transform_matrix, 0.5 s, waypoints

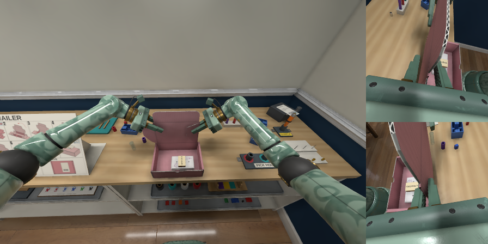R 540 -69 167, -8 81 -58, 100 10 1, 7. L 542 86 191, 1 -82 -57, -100 0 -1, 30. Base. Head -2 43. Camera 145 -3 592, 73 -3 -68, -3 -100 0
right matrix: -0.064 0.995 -0.076 0.540 0.580 0.099 0.809 -0.069 0.812 0.007 -0.583 0.167; gripper: 0.007
left matrix: -0.003 -1.000 0.005 0.542 -0.572 -0.003 -0.820 0.086 0.820 -0.006 -0.572 0.191; gripper: 0.030
base: 0.000 0.000 0.000
head: -0.035 0.752

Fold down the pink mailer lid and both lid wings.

right matrix: -0.063 0.995 -0.075 0.541 0.578 0.097 0.810 -0.069 0.813 0.008 -0.582 0.167; gripper: 0.000
left matrix: 0.085 -0.986 0.145 0.546 -0.566 -0.167 -0.807 0.156 0.820 -0.014 -0.572 0.240; gripper: 0.055
base: 0.000 -0.001 0.001
head: -0.032 0.752
